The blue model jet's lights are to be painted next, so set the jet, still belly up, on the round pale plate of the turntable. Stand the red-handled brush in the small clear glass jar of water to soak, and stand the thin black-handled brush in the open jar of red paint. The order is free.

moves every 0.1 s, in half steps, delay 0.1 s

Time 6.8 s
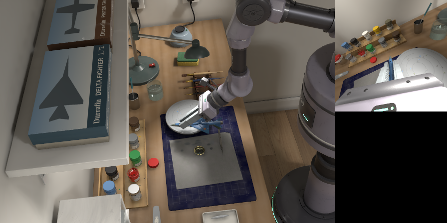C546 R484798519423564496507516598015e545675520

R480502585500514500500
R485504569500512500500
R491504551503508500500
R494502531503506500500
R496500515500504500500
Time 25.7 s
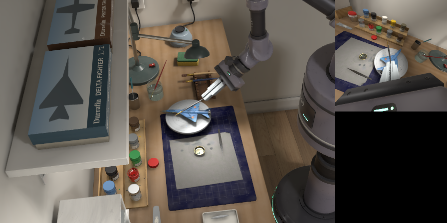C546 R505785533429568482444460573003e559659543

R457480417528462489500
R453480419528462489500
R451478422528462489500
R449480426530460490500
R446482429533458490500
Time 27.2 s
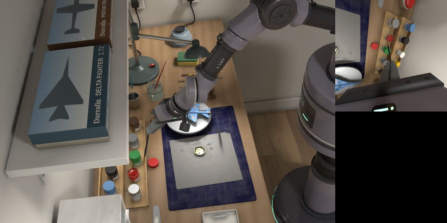C546 R455770486436575516432455442003e553662491

R474492485515490514500
R489498494
R496500499502498501500
hold
hold
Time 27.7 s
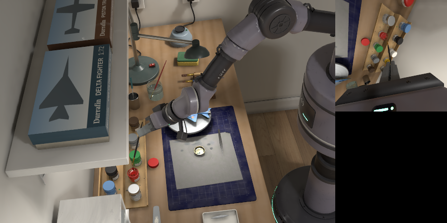C546 R451768484430570518438455435003e553664489

R502502501
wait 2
R500504500
R498508499
R496520495
R495532494
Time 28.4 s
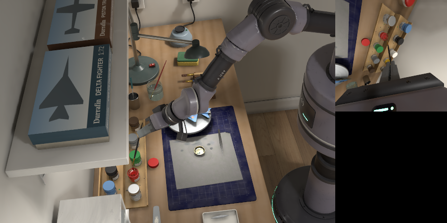C546 R451771483431570518438455436003e552666488

R493540492502500501500
R493542490
R493540490
R493536492499500502500
R495528494
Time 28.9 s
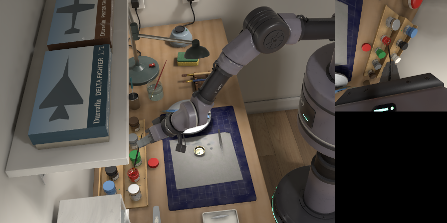C546 R449782481430569518438455436003e549676486

R496522495
R498514496
R500508500500500500529
R500502500
hold
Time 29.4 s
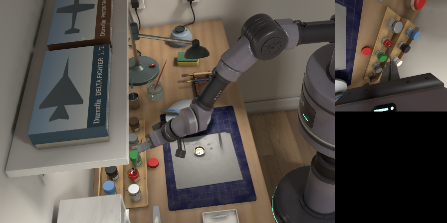C546 R449785480430569518438455436003e548679485

hold
hold
hold
hold
hold
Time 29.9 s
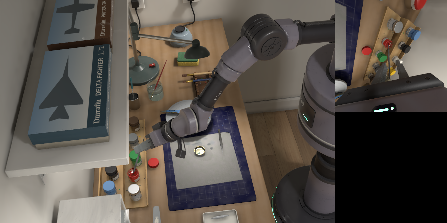C546 R449785480430569518438455436032e548679485

hold
hold
hold
hold
R500498500
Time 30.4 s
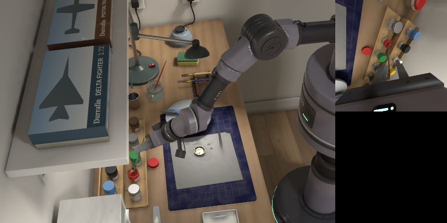C546 R449785480430569518438455436032e548679485

R503494500
R511486498
R520476497
R530466497
R537458498500502500505
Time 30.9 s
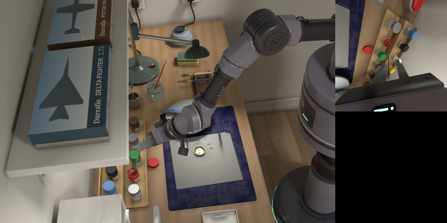C546 R452781480430569518438455436032e549675485

R543454500
R549454502501500498513
R558456506
R563460510501502498509
R563466513
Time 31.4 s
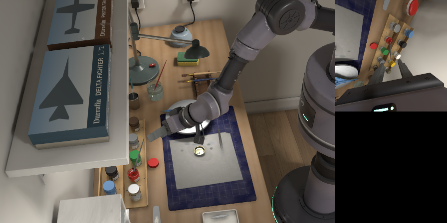C546 R467767481430569518438455436054e559656486

R560470513501500498505
R552476512
R538482509
R524490505
R510496503
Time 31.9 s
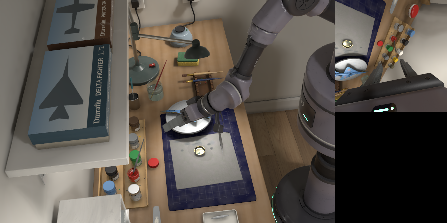C546 R479761484430569518438455435059e565647487

hold
R502500501
hold
hold
hold
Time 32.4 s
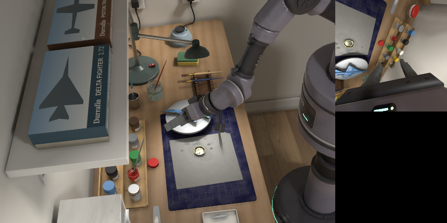C546 R480761484430569519438455436059e566646487

hold
hold
hold
hold
hold
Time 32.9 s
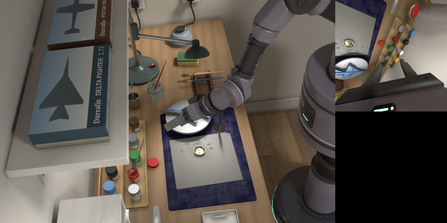C546 R480761484431569519438455436059e566646487

hold
hold
hold
R500500500499500502500
hold
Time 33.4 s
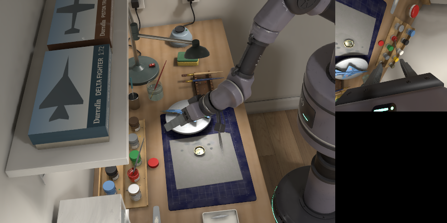C546 R480761484430569519438455436059e566646487

hold
hold
hold
hold
hold
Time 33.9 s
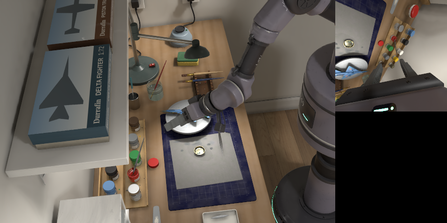C546 R480761484430569519438455436059e566646487

done
